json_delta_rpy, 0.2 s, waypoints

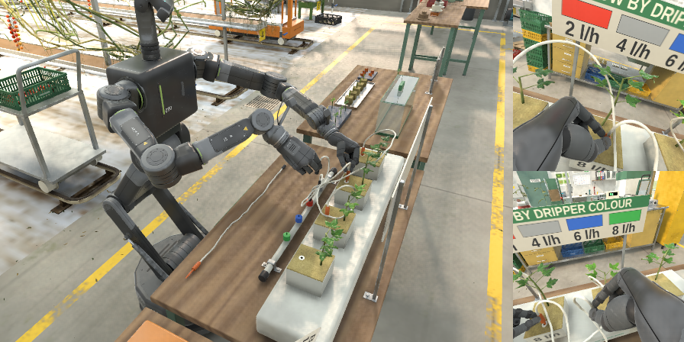R 646 -60 276, 32 56 -77, 87 -50 0, 0, tips 15 38 125, 17 55 126, 7 44 68, -10 41 61, -21 40 55. L 707 105 182, 30 -71 -63, -91 -42 3, 0, tips 20 -36 125, 17 -53 126, 6 -44 69, -10 -42 61, -21 -40 55. Base. Camera 953 -1013 917, -40 73 -56, 88 47 -1

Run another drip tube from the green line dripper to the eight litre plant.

{"right": {"position": {"x": 2.4, "y": 0.9, "z": -1.4}, "rotation": {"roll": -0.1, "pitch": 0.1, "yaw": 0.1}, "thumb": {"thumb_x": 1.0, "thumb_y": 9.7, "thumb_z": -2.9}, "index": {"index_x": 1.4, "index_y": -9.7, "index_z": -3.2}, "middle": {"middle_x": 0.0, "middle_y": 0.0, "middle_z": -0.1}, "ring": {"ring_x": -0.1, "ring_y": 0.1, "ring_z": -0.1}, "little": {"little_x": 0.4, "little_y": 0.0, "little_z": -0.1}}, "left": {"position": {"x": 0.1, "y": 0.7, "z": -24.1}, "rotation": {"roll": 0.6, "pitch": 0.9, "yaw": 0.1}, "thumb": {"thumb_x": -4.8, "thumb_y": -9.5, "thumb_z": -2.7}, "index": {"index_x": 1.2, "index_y": 8.1, "index_z": -2.8}, "middle": {"middle_x": 0.0, "middle_y": 0.0, "middle_z": 0.2}, "ring": {"ring_x": 0.0, "ring_y": 1.0, "ring_z": 1.0}, "little": {"little_x": 0.0, "little_y": 0.8, "little_z": 0.8}}}
